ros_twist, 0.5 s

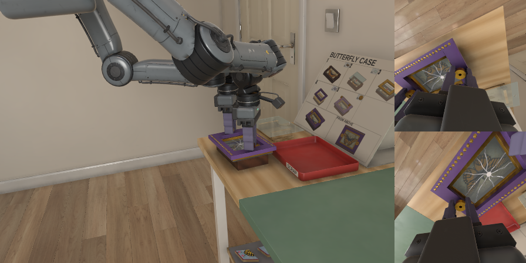R 455 -7 72, 0 1 -100, 58 82 1, 25. L 450 147 71, -1 0 -100, 58 81 -1, 25. Base. Camera 90 -893 474, 21 91 -35, 96 -26 -9

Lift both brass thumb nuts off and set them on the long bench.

right_twist: {linear: {x: 0.001, y: -0.001, z: 0.026}, angular: {x: 0.00, y: -0.01, z: 0.61}}
right_gripper: {position: 0.000}
left_twist: {linear: {x: 0.000, y: 0.000, z: 0.026}, angular: {x: 0.00, y: 0.00, z: 0.61}}
left_gripper: {position: 0.000}
cmd_vel: {linear: {x: 0.000, y: 0.000}, angular: {z: 0.000}}
